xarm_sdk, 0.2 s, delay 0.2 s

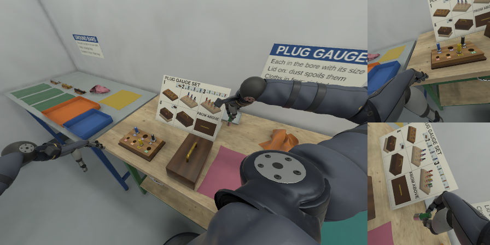R 305 -523 1090, -13 -21 -97, 85 -52 0, 2, tips 15 35 123, 16 60 125, 7 45 63, -10 42 56, -22 42 51. L 637 48 944, -24 -23 -94, -62 78 -3, 96, tips 15 12 123, 21 -106 124, 4 -106 125, -13 -107 122, -28 -104 102. Base. Head -41 41. Camera 113 -56 1452, 56 -50 -66, -66 -75 0
right.set_servo_cartesian([305.1, -522.5, 1090.2, 179.9, 14.4, 58.6])
right.set_gripper_position(19)
right.move_thumb(15.3, 35.2, 123.5)
right.move_index(15.7, 59.9, 124.8)
right.move_middle(6.8, 44.7, 63.1)
right.move_ring(-9.9, 42.4, 56.0)
right.move_little(-21.8, 42.0, 51.0)
left.set_servo_cartesian([637.0, 47.7, 944.4, -178.3, -19.2, -141.9])
left.set_gripper_position(850)
left.move_thumb(15.1, 12.0, 123.1)
left.move_index(21.1, -105.7, 124.2)
left.move_middle(4.0, -106.2, 125.3)
left.move_ring(-12.5, -106.9, 121.5)
left.move_little(-28.1, -104.4, 102.2)
base.move(0.0, 0.0, 0.0)
head.move(-41.3, 41.4)

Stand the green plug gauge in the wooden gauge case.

right.set_servo_cartesian([363.4, -459.2, 1099.3, 180.1, 14.3, 54.9])
right.set_gripper_position(0)
right.move_thumb(16.6, 47.3, 119.5)
right.move_index(17.3, 48.9, 121.2)
right.move_middle(6.7, 44.7, 63.3)
right.move_ring(-10.0, 42.6, 55.7)
right.move_little(-21.3, 41.6, 51.0)
left.set_servo_cartesian([637.5, 47.7, 944.0, -178.3, -19.2, -141.9])
